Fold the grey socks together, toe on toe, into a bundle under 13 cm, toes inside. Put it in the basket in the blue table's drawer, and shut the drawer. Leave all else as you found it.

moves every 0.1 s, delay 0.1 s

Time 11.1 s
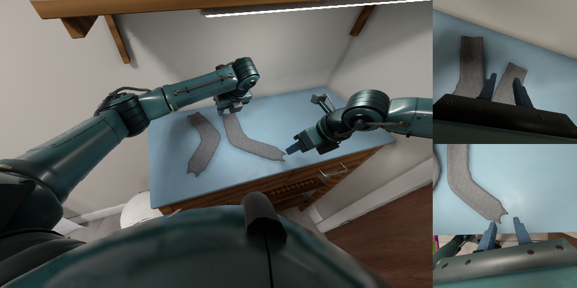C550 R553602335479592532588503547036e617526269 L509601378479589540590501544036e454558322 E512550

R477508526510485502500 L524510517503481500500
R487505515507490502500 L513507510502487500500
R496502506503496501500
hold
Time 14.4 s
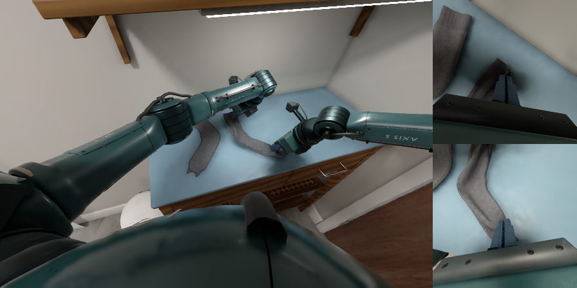C550 R547612342470588537579500562002e614534275 L515612383470588537578500562002e472558318 E512550

R498485500500502499500 L499486497500502499500
R494473498 L496473495e483492509
R492469495 L493468494e484488509
R489472493499502500500 L493472495500502500500e485490508
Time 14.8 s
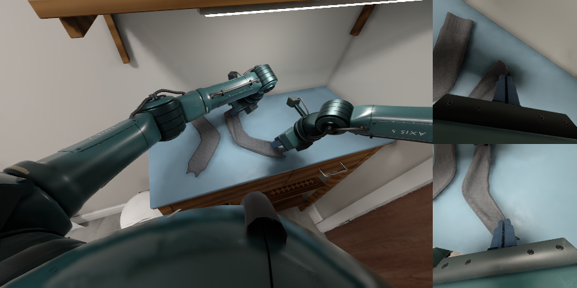C550 R545605341472588538580500560002e614528274 L514604381472588538580499561002e465556320 E512550

R484475491499507500500 L494475498500507501500
R478476488500510500500 L494476499500510501500
R475477487500511500500 L492477499500511500500
R473480489500512500500 L490480499500512500500
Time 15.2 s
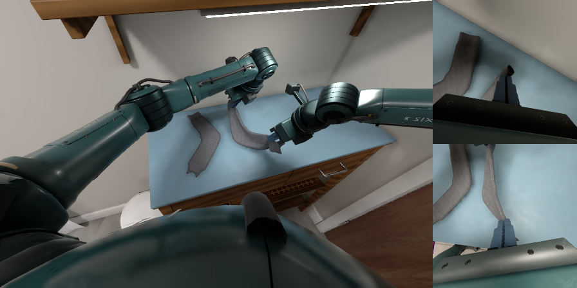C550 R537594336476588540586500551002e610522277 L511593380476588541586500552002e457553323 E512550

R469484492500512500500 L487484500500512500500
R465489494500511500500 L484488502500511500500
R463493496500512500500 L482493505499511500500
R462497499500512501500 L482497506499512500500
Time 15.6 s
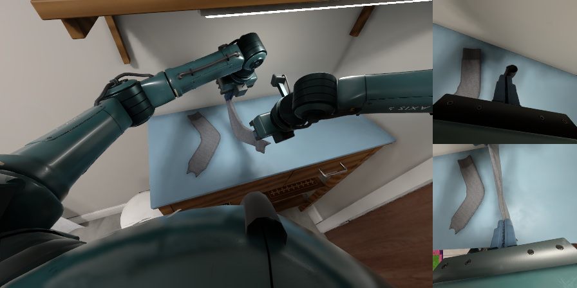C550 R523587333484588544593500536002e598518287 L505587381483588544593500536002e446552325 E512550

R462499501500512501500e459494523 L482499507500512500500
R464500501500511500500 L485500506500511500500
R470500501500511500500 L490500505500511500500
R479500500500509501500 L495500504500510500500e487496500
